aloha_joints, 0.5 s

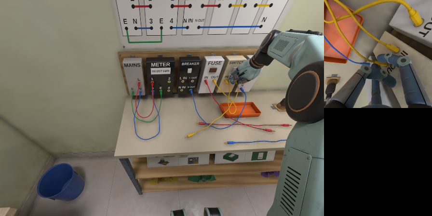R joints 24 26 65 17 57 -30, 631 -218 137, 40 1 -91, 91 0 40, 21, tips 0 28 101, 13 -1 140, -13 -1 140. Torso joints 106. Base. Camera 75 205 535, 70 -4 -72, -6 -100 0
[0.418, 0.455, 1.132, 0.305, 0.989, -0.519, 0.14, 0.000, 0.028, 0.101, 0.013, -0.001, 0.140, -0.013, -0.001, 0.140, 0.106, 0.000, 0.000, 0.000]

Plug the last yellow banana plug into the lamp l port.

[0.417, 0.456, 1.131, 0.304, 0.989, -0.518, 0.19, 0.000, 0.028, 0.102, 0.017, 0.008, 0.145, -0.016, 0.008, 0.144, 0.106, 0.000, 0.000, 0.000]
